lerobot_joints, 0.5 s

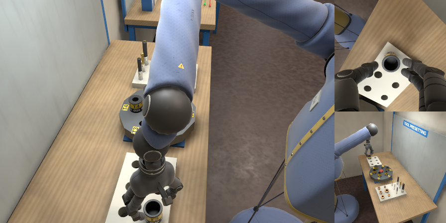R joints 117 -11 -103 104 -66 20 161, 515 316 116, 2 1 -100, 71 71 2, 61, tips 0 -43 176, 15 41 178, -15 41 178. Torso joints 614. Base. Camera 360 629 805, 25 -67 -70, -94 -34 0
{"j1.pos": 116.5, "j2.pos": -10.8, "j3.pos": -102.6, "j4.pos": 104.0, "j5.pos": -66.4, "j6.pos": 19.7, "j7.pos": 161.3, "grip.pos": 40, "thumb_x.pos": 0.0, "thumb_y.pos": -42.8, "thumb_z.pos": 176.3, "index_x.pos": 15.2, "index_y.pos": 41.0, "index_z.pos": 178.0, "middle_x.pos": -15.2, "middle_y.pos": 40.9, "middle_z.pos": 178.4, "t1.pos": 614.2, "forward.pos": 0.0, "left.pos": 0.0, "turn_left.pos": 0.0}

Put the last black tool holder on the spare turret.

{"j1.pos": 115.1, "j2.pos": -11.3, "j3.pos": -104.2, "j4.pos": 104.1, "j5.pos": -65.3, "j6.pos": 17.9, "j7.pos": 161.6, "grip.pos": 35, "thumb_x.pos": 0.0, "thumb_y.pos": -38.3, "thumb_z.pos": 176.3, "index_x.pos": 15.2, "index_y.pos": 36.5, "index_z.pos": 178.0, "middle_x.pos": -15.2, "middle_y.pos": 35.9, "middle_z.pos": 178.4, "t1.pos": 614.3, "forward.pos": 0.0, "left.pos": 0.0, "turn_left.pos": 0.0}
